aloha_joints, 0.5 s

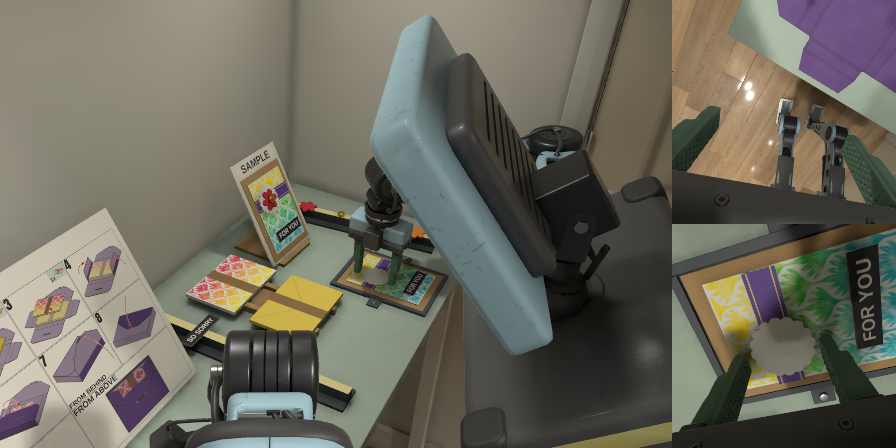R joints 113 102 -89 123 -93 82 131, 334 -498 27, 1 0 -100, -94 33 -1, 63. L joints 145 51 -87 126 114 -98 77, 382 202 208, 0 0 -100, 0 -100 0, 110. Torso joints 337. Base. Camera 299 577 795, 9 -84 -53, -99 -15 6
[2.534, 0.889, -1.525, 2.203, 1.996, -1.705, 1.351, 1.00, 1.970, 1.774, -1.550, 2.152, -1.620, 1.435, 2.287, 0.57, 0.337, 0.000, 0.000, 0.000]

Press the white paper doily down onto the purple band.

[2.534, 0.889, -1.525, 2.203, 1.996, -1.705, 1.351, 1.00, 1.971, 1.774, -1.543, 2.156, -1.616, 1.443, 2.290, 0.57, 0.337, 0.000, 0.000, 0.000]
